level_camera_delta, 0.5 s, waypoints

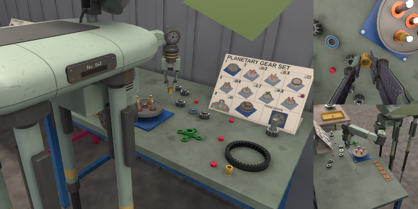R 70 479 1171, 1 100 1, -100 1 9, 20. Base. Camera 600, 0 44 90, 100 -1 0

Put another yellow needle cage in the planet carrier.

R360478400499503501491 B500500500
